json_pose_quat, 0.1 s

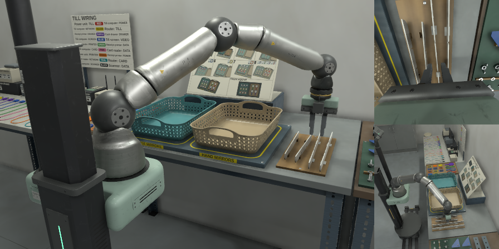R 544 -444 67, 0 0 -100, 2 -100 0, 22. Base. Camera -583 -575 479, 82 47 -33, 48 -88 -4
{"arm": {"position": [0.544, -0.444, 0.067], "rotation": [0.001, -1.000, -0.012, 0.002], "gripper": 0.022}, "base": [0.000, 0.000, 0.000]}

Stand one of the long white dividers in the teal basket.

{"arm": {"position": [0.548, -0.444, 0.047]}}
